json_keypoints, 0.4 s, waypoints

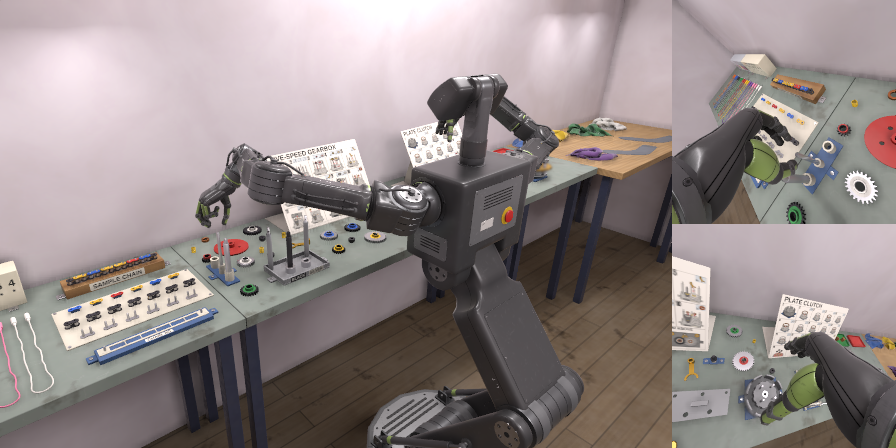R 457 -431 323, 9 15 -98, 86 -51 0, 96, tips 15 -12 123, 21 106 124, 4 106 125, -13 107 122, -28 104 102. L 569 460 184, 1 0 -100, -44 -90 0, 30, tips 15 -24 125, 23 -69 126, 6 -70 125, -10 -40 66, -22 -39 60. Base. Camera -664 983 769, 71 -57 -42, -62 -78 -1
{"right": {"points": [445.2, -449.2, 441.4, 406.6, -401.5, 323.0, 506.5, -460.4, 323.6], "thumb": [15.0, -12.0, 123.1], "index": [21.1, 105.6, 124.2], "middle": [4.0, 106.3, 125.3], "ring": [-12.5, 106.7, 121.6], "little": [-28.1, 104.4, 102.2]}, "left": {"points": [568.0, 460.6, 303.9, 558.1, 437.9, 183.8, 580.0, 482.8, 183.9], "thumb": [15.1, -24.4, 124.5], "index": [23.4, -69.3, 125.8], "middle": [6.3, -69.6, 125.2], "ring": [-9.9, -39.9, 66.1], "little": [-21.7, -38.8, 59.9]}, "base": [0.0, 0.0, 0.000]}

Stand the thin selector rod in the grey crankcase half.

{"right": {"points": [445.2, -449.0, 441.4, 406.7, -401.3, 323.0, 506.6, -460.2, 323.6]}, "left": {"points": [567.9, 455.6, 249.7, 557.9, 432.6, 129.6, 580.0, 478.0, 129.7], "thumb": [15.4, -24.3, 123.8], "index": [23.4, -69.2, 125.8], "middle": [6.3, -69.8, 124.9], "ring": [-9.9, -39.9, 66.2], "little": [-21.5, -38.8, 60.0]}}
